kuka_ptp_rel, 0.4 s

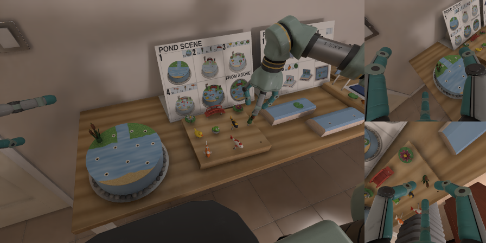R joints 94 67 -90 98 -126 115 -27, 467 -423 133, 0 0 -100, -94 -34 0, 44, tips 0 -30 147, 26 15 147, -26 15 146. L joints 61 64 -31 143 -138 85 -54, 468 204 308, 76 -46 -46, -36 -89 28, 142, tips 0 82 147, 71 -41 147, -71 -41 147. Torso joints 376. Base. Head -19 46. Camera 101 -26 552, 65 -22 -72, -32 -95 0

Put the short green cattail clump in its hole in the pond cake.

R: PTP_REL {A1 -6.43, A2 -0.13, A3 0.58, A4 -0.12, A5 0.29, A6 -7.01, A7 3.53}
R: GRIP(44.1)
